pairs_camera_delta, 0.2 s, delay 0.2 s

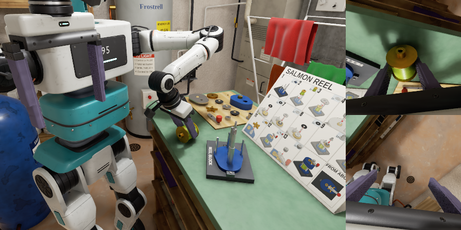R -196 -17 437, -1 89 45, -53 38 -76, 128. L 57 62 852, 36 62 70, -68 -34 65, 54. Base. Camera 476, 1 -89 -45

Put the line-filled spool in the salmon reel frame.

L: position x=+0 y=-12 z=-5 rotation rx=-3.0 ry=-1.8 rz=+3.4 grip=-14 | base forward=+0 left=+0 turn_left=+0.0
